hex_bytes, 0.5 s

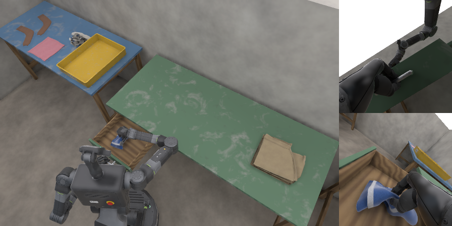R -480 1687 902, -20 97 11, -77 -23 60, 5, tips 13 30 124, 22 50 126, 5 50 127, -13 49 123, -27 49 109. L -580 1743 727, 70 34 63, -25 94 -23, 0, tips 15 -39 123, 22 -49 125, 5 -44 121, -12 -47 121, -27 -46 108. Base. Camera 2458, -5 83 55, 100 6 0

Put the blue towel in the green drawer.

7F97368617AD8087F9FFF800800800800800800800800800800800800800800800800800800800800800FFF800800800800800800800800800800800800800800800800800800
